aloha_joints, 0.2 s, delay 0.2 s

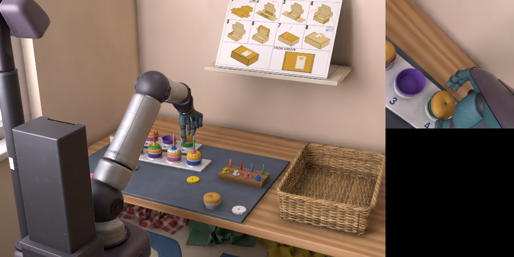R joints 5 44 22 69 -24 33 13, 726 115 62, 0 0 -100, 98 17 0, 65, tips 15 7 125, 24 87 126, 7 86 125, -10 40 66, -21 39 59. Torso joints 521. Camera -892 -821 830, 81 46 -37, 49 -87 -2
[0.083, 0.761, 0.391, 1.208, -0.425, 0.585, 0.225, 0.67, 0.015, 0.007, 0.125, 0.024, 0.087, 0.126, 0.007, 0.086, 0.125, -0.010, 0.040, 0.066, -0.021, 0.039, 0.059, 0.521]

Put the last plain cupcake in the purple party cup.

[0.172, 0.598, 0.450, 1.252, -0.349, 0.702, 0.154, 0.69, 0.015, 0.006, 0.125, 0.024, 0.088, 0.126, 0.007, 0.087, 0.125, -0.010, 0.040, 0.066, -0.022, 0.039, 0.059, 0.521]
